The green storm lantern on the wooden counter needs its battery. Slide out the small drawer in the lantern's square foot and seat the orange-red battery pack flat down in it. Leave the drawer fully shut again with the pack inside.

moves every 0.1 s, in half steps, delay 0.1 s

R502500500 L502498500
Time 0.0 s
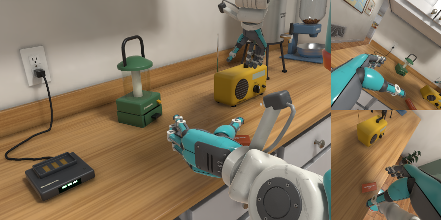C523 R540542418457590507574530560063t510492581i514569582m503570583r492570580l481569568e571494442 L511539333518503598598498482063t510508581i514431582m503430583r492430580l481431568e559509271

Lt505498501i500498499m500499500
Lt524483500i501494497m500494499r500498499
Lt538462491i502484491m500485497r499491497l498497498
L504500499t534446478i503480486m500478492r498481490l496494496
Lt508441469i503482485m500476487r497481489l493489491
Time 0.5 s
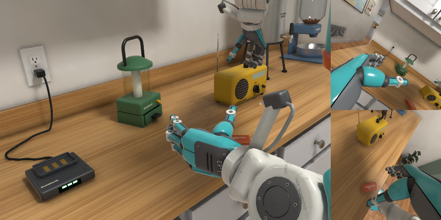C523 R540542418457590507574530560063t510492581i514569582m503570583r492570580l481569568e571494442 L511539333518503598598498482059t533493582i515424579m503424582r492427579l481431567e559509271

Lt492457475m500487491r498485488l494490490
Lt486477487i501495495m500493494r499492492l496493492
Lt490492497m500497496l498497496
Lt494496499m500497496
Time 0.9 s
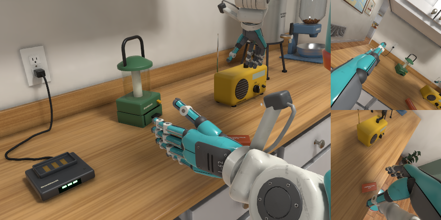C523 R540542418457590507574530560063t510492581i514569582m503570583r492570580l481569568e571494442 L511539333518503598598498482021t543435550i518406565m502402571r489406566l475421559e559509271

Rm500499500
Ri499500500m500487499r500493501l500499501
Ri497500500m500471490r500472496l501484505
Ri496500500m501463475r501461481l504464497
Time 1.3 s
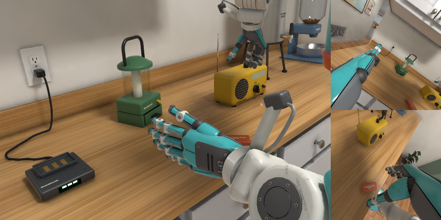C523 R540542418457590507574530560063t510492581i514569582m503567583r492569581l481569568e571494442 L511539333518503598598498482019t537432549i518406564m502399567r489405564l474420558e559509271

Rm501473472r502466465l505459479
Rm501488479r501483468l503474470
Rr501496482l501492476
Rm501499495r500500494l500500488
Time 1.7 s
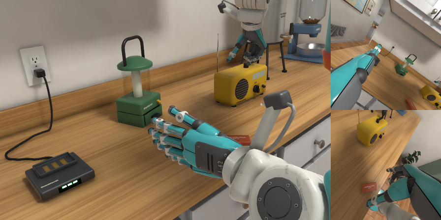C523 R540542418457590507574530560047t510492581i510569582m504530555r493526550l486525552e571494442 L511539333518503598598498482019t537431549i518406564m502399567r489405564l474420558e559509271

Rt500501500i500499500m500500496l500501495
R498498502498504502500t500507501i500488501 L500498502498500502500
R491496508496508503500t500507501i500493501m500500499 L499496508497502505500
R479496518491516506500t500507500i500494500 L496496515495504509500
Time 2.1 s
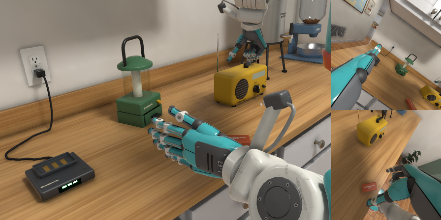C523 R540542418457590507575531559043t510494582i510566583m504529549r493526544l486526540e571494442 L511539333518504598598498482019t537431549i518406564m502399567r489405564l474420558e559509271

R466494528485526509500t500506500i500497500 L495496521492506514500
R457494536479536510500 L493494530491506518500
R454494538477540510500t500505500i500494500 L492492536489508520500
R455492536478542512500t501518499i502481498m500500498r500500498l501500499 L489490540486508523500
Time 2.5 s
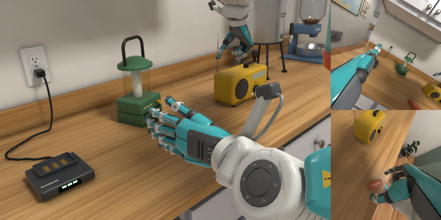C523 R533541424454588506582540541031t510503582i510559583m504529549r493526544l486526539e572490443 L510539337521510597598506479019t537431549i518406564m502399567r489405564l474420558e556511273

R459492533476542514500t500508500i500492500m500500499r500500499l501500500 L487490545484510525500
R463494531476544512500t500496500i500506500m500500501 L488490547482510527500
R466494528476544512500m500500501r500500501 L488490547482510527500
R470494523476542512500 L488490547483512529500
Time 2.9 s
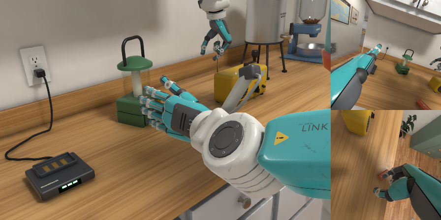C523 R524540431448585507586551507017t510512582i510549583m504529548r493526543l486526539e572488444 L507537347524525594593520470019t537431549i518406564m502399567r489405564l474420558e551512277

R471494523476542512500 L488490547483512529500
R475496520476542512500 L488490547484510527500
R477494518476544512500 L488490547484510527500
R477494518476544512500 L490490546482510527500
